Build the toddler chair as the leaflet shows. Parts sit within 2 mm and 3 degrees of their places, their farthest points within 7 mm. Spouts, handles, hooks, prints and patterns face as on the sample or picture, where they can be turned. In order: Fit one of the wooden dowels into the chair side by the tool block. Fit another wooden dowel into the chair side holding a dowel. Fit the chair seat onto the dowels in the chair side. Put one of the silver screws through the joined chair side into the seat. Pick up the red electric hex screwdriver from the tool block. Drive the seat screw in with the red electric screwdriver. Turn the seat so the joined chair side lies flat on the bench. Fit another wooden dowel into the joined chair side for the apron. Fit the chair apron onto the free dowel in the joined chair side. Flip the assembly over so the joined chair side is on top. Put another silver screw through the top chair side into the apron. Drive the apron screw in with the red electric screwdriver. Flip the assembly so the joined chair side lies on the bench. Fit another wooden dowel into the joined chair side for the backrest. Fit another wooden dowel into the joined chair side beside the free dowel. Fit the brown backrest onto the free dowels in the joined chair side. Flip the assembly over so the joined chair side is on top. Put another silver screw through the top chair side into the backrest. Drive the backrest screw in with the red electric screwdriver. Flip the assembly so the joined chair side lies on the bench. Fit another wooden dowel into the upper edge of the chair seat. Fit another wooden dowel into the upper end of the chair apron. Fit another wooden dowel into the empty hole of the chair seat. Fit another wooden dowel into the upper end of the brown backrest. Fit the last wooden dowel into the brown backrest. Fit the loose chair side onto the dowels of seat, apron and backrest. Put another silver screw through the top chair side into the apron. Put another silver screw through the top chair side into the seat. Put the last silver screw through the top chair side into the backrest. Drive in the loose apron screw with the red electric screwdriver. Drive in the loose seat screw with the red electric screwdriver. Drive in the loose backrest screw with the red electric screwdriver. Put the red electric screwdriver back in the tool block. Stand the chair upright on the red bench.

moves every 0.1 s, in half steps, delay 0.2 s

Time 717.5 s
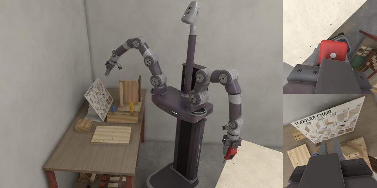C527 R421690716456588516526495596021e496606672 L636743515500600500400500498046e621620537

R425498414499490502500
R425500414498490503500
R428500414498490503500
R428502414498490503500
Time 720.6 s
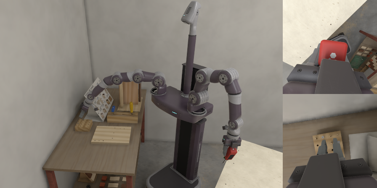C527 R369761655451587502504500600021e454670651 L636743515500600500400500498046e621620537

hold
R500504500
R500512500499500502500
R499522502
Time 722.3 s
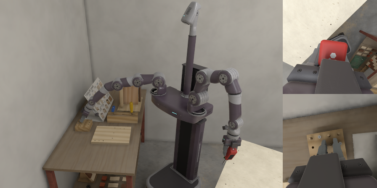C527 R369774655450586502504500600021e454683651 L636743515500600500400500498046e621620537

hold
hold
hold
hold
R502492501
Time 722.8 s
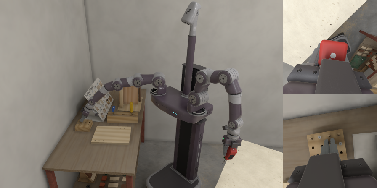C527 R369774655450586502504500600006e454683651 L636743515500600500400500498046e621620537

R502482501
R502462501
R502444501
R502420501
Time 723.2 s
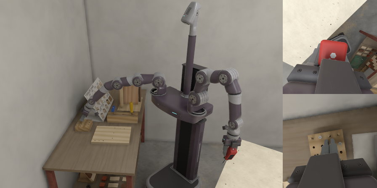C527 R369772655449586502504500600006e454681651 L636743515500600500400500498046e621620537

R502402501
R502390501
R504386505
R509384508
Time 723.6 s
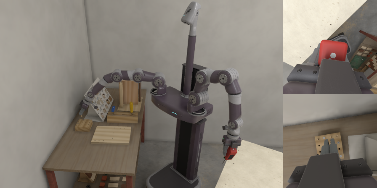C527 R369756655449586502504500600006e454665651 L636743515500600500400500498046e621620537

R513386513499502497500
R519390522
R528392530500502500500
R534394535500502500500
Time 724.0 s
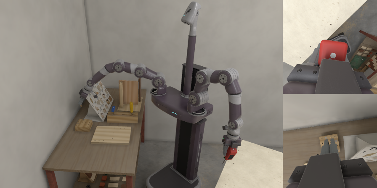C527 R371729657450586502504500600006e458645652 L636743515500600500400500498046e621620537

R540400541
R546410547499502497500
R551422553499504497500
R559444563500504500500
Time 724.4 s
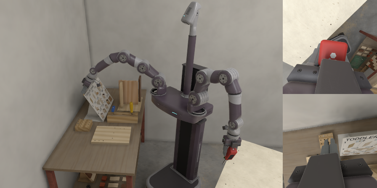C527 R379707665449586503505500600006e468628655 L636743515500600500400500498046e621620537

R568464571500504500500
R575482579499506497500
R579496584499506497500
R579500586500504500500
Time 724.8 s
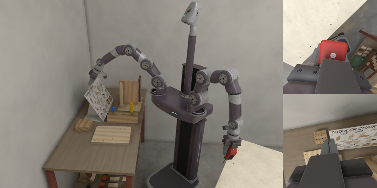C527 R392696679449586504508500600006e479615660 L636743515500600500400500498046e621620537

R579500586500504500500
R581500585501506498500
R581500585501506498500
R581500585501506498500
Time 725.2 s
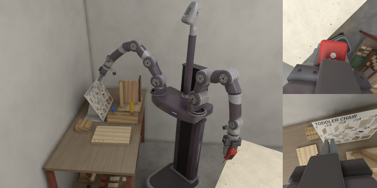C527 R407696695449586505511501599006e490610667 L636743515500600500400500498046e621620537

R582500586501506498500e537488532
R581506585501506498500e533492534
R579510584500506500500e531500537
R577518583e529508539
